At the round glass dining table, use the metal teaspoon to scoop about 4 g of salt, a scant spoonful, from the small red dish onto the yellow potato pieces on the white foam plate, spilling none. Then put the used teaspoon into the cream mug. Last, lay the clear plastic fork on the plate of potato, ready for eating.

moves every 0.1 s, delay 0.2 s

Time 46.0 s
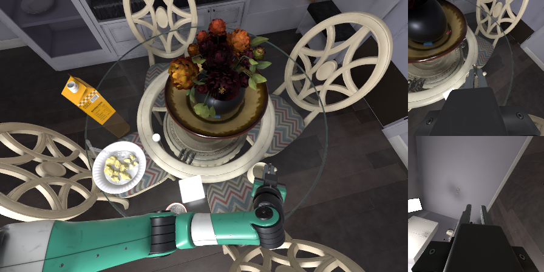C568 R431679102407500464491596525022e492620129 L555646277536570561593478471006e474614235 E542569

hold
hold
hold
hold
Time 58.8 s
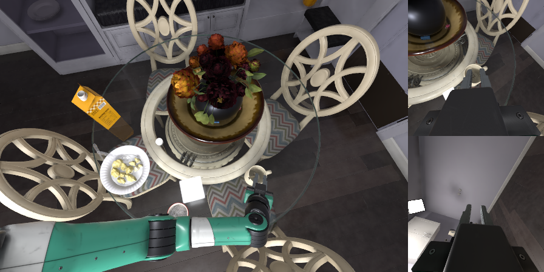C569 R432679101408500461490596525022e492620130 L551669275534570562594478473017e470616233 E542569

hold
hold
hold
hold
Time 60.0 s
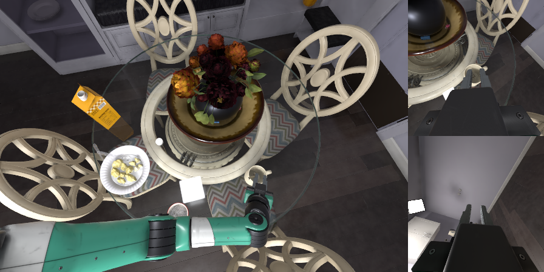C569 R432679101408500461490596525022e492620130 L551669275534570562594478473017e470616233 E542569

hold
hold
hold
hold
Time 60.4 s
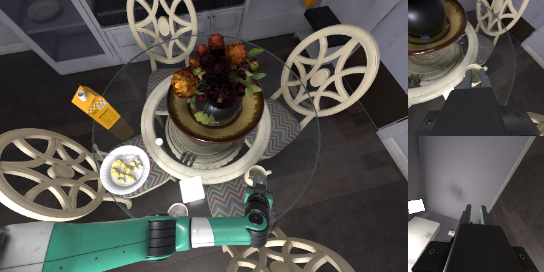C569 R432679101408500461490596525022e492620130 L551669275534570562594478473017e470616233 E542569

hold
hold
hold
hold
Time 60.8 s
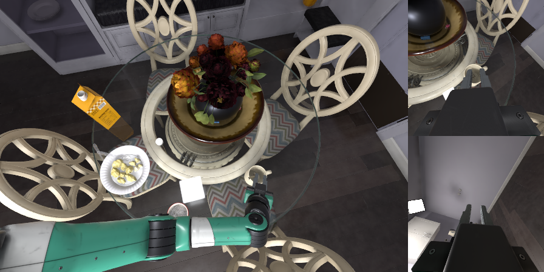C569 R432679101408500461490596525022e492620130 L551669275534570562594478473017e470616233 E542569

hold
hold
hold
hold
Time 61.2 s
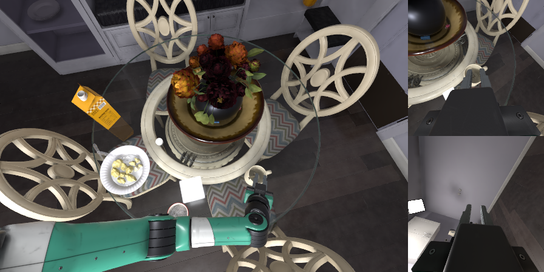C569 R432679101408500461490596525022e492620130 L551669275534570562594478473017e470616233 E542569

hold
L504491502502500496500
L507480505505500490500
L511460511509499481500
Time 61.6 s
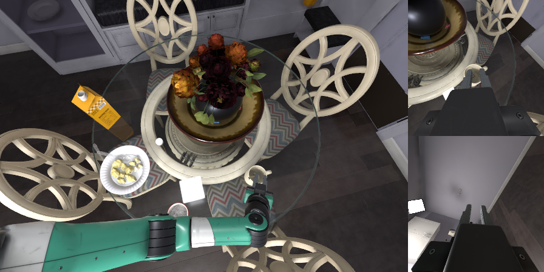C569 R432679101408500461490596525022e492620130 L551669275534570562594478473017e470616233 E542569

L511441517513499472503
L506424525516497466500
L498414531518496463500
L486410538518495463500
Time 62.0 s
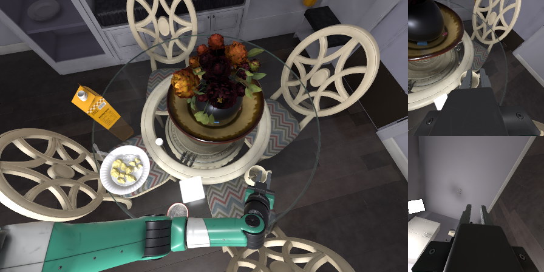C569 R432679101408500461490596525022e492620130 L554660278543560567590467472020e467618233 E542569

L476410542518494464500
L466413545518493466500
L458416546518492469503
L450421546518491472500
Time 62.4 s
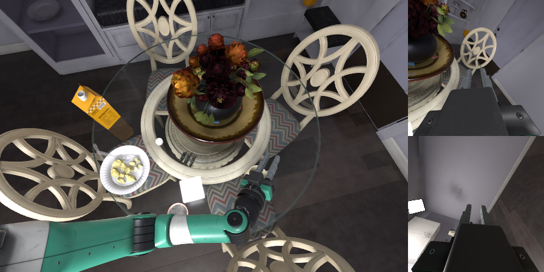C569 R432679101408500461490596525022e492620130 L552634288557529577574441467020e456623234 E542569

L444425546519490474504
L438429546519489477500
L434433545520489479500
L429438543520488482500
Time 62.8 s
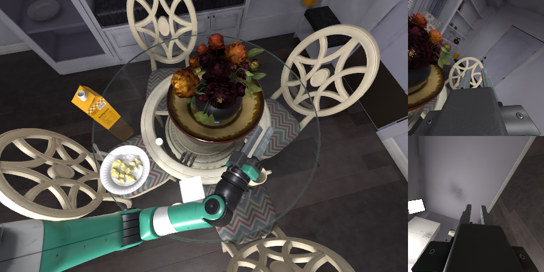C569 R432679101408500461490596525022e492620130 L540613300555501583558428462024e447626236 E542569

L425442541520488485500
L422447539520487488503
L419452538520487491500
L416460537519486496500
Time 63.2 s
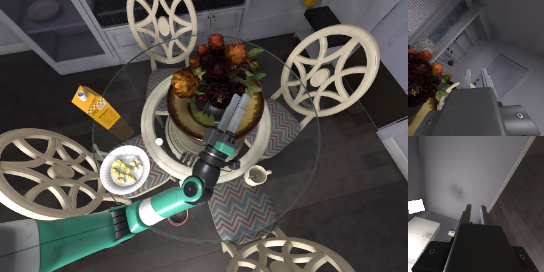C569 R432679101408500461490596525022e492620130 L518591315541470586547426452024e440628237 E542569

L414467537518485500500
L412478537514484504500
L412488538510483507503
L412500539505482510500
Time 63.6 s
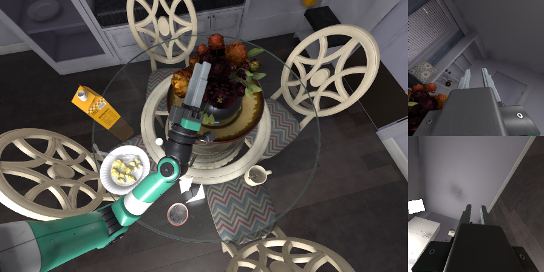C569 R432679101408500461490596525022e492620130 L494577326527451583549433444027e433629237 E542569

L411510540501481511500
L411520539496481512500
L410527537492481511500
L410534533489481511500
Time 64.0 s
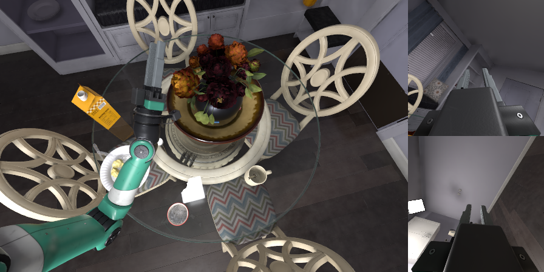C569 R432679101408500461490596525022e492620130 L467575338518446582564443448030e429629236 E542569

L409538529487482510503
L409543524486482509500
L409547520485483507500
L409550514484483506500
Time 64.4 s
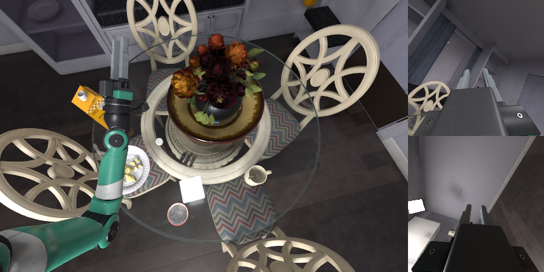C569 R432679101408500461490596525022e492620130 L441583348508455589579448466033e427629236 E542569

L409553509483484505500
L410556503481484503500
L412559498480485502503
L415562493479485500500
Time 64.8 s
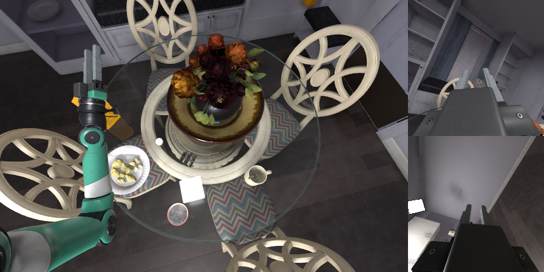C569 R432679101408500461490596525022e492620130 L415596353496469595586451488033e426629236 E542569

L417565488478485499500
L420568483477486498500
L424571478476486496500
L428574473475486495500
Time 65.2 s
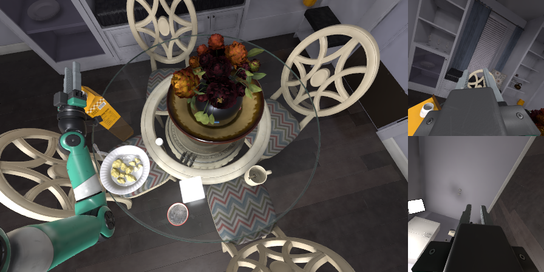C569 R432679101408500461490596525022e492620130 L389613352482488598587453511033e425629236 E542569

L433577468473486493500
L439579463472486492500
L445581459471487491500
L454585456469488491500
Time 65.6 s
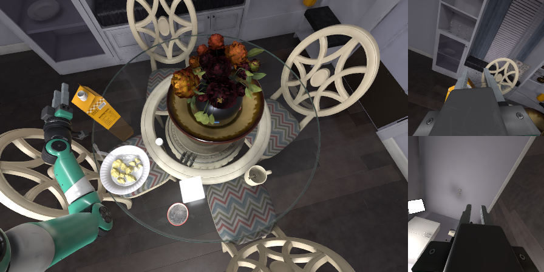C569 R432679101408500461490596525022e492620130 L367634346469513594583455534036e422629238 E542569

L463587453466490490500
L476588453463493491500
L489587454460497491500
L506581461459502494500
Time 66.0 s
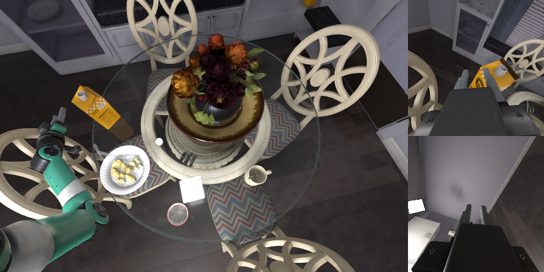C569 R432679101408500461490596525022e492620130 L352659333461543581573462556036e419628239 E542569

L519573469459507496500
L526560480464511499500
L527551488471512500500
L520543494481509500500
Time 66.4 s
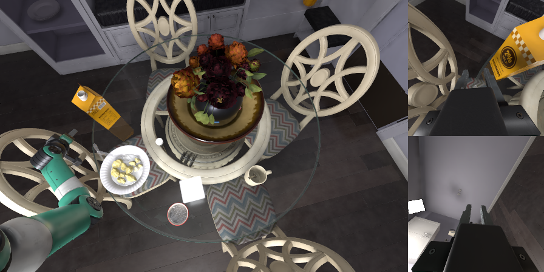C569 R432679101408500461490596525022e492620130 L351684321465575556571482568036e415627243 E542569

L512540498489506500500
L506537499
L502533499
L501525499
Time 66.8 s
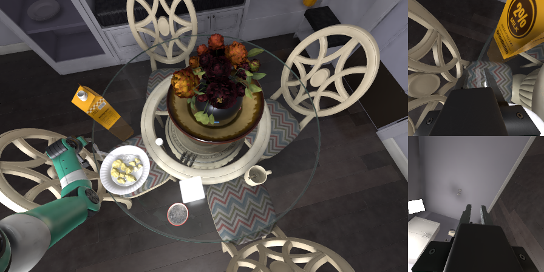C569 R432679101408500461490596525022e492620130 L358699318470587539578499563036e413626249 E542569

L501516499
L500508500
hold
L500502500
